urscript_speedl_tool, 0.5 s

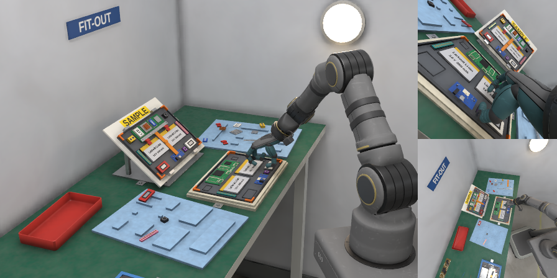R 136 724 1402, -2 100 -4, -91 0 42, 16, tips 14 19 91, 14 60 92, 6 36 61. Base. Camera 764, -1 41 91, 100 3 0

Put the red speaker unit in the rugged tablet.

speedl(in_tool([0.217, 0.162, 0.006, 0.00, -0.16, 0.12]), a=5)
rq_move(204)
set_thumb([0.000, 0.000, 0.000])
set_index([0.000, 0.000, 0.000])
set_middle([0.000, 0.000, 0.000])
set_base([0.000, 0.000, 0.000])
